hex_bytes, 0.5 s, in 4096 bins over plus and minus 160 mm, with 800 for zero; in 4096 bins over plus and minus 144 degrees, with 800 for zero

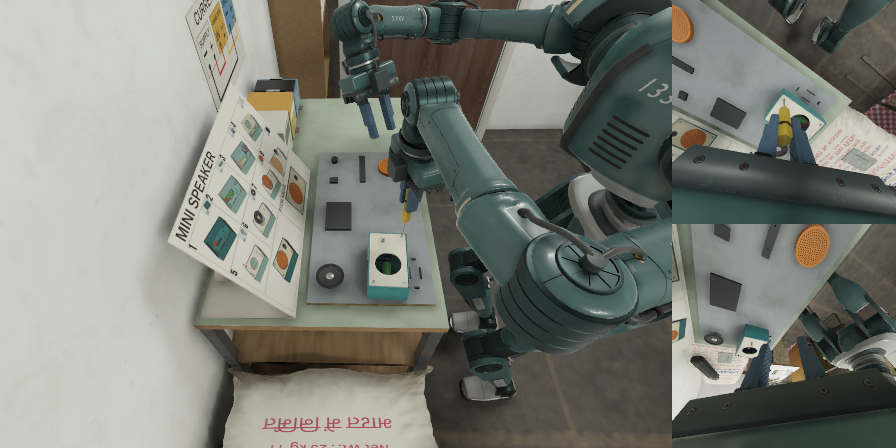R 83 468 626, 30 87 -40, 79 1 61, 37. L 119 493 440, 0 100 1, 32 1 -95, 16. Base. Camera 1489, -2 78 62, 100 3 0

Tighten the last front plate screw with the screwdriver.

800800800800800800AAE8077F97B47FD7FBA0AFFE800800800
